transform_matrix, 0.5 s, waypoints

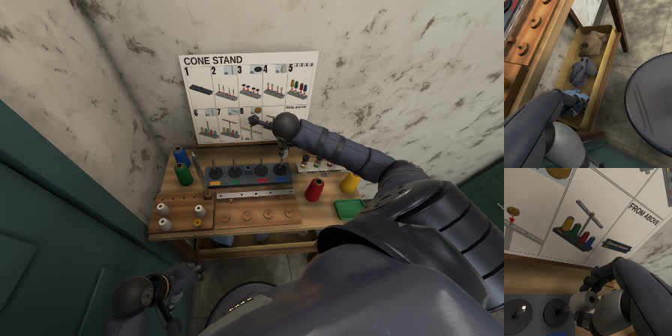R 459 -403 143, 0 0 -100, 53 -85 -1, 23, tips 15 27 124, 23 66 125, 6 66 126, -10 42 56, -22 42 51. L 267 97 -22, -13 25 -96, -34 90 28, 96, tips 15 12 123, 21 -106 124, 4 -106 125, -13 -107 122, -28 -104 102. Base. Head -33 52. Camera 114 -41 661, 52 -33 -79, -54 -84 0
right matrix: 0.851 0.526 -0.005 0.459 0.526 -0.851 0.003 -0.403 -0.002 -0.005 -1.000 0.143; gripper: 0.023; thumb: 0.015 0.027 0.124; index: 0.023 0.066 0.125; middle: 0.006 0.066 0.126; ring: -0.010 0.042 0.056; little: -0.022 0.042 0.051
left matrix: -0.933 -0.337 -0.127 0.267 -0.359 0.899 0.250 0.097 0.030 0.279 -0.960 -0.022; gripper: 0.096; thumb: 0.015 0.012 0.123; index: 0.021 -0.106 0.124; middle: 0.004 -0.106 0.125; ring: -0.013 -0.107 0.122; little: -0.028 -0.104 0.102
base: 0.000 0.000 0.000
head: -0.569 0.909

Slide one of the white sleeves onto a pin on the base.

right matrix: 0.851 0.526 -0.005 0.458 0.526 -0.851 0.003 -0.402 -0.002 -0.005 -1.000 0.131; gripper: 0.008; thumb: 0.016 0.039 0.121; index: 0.023 0.060 0.124; middle: 0.006 0.059 0.123; ring: -0.010 0.042 0.057; little: -0.021 0.042 0.051
head: -0.566 0.910
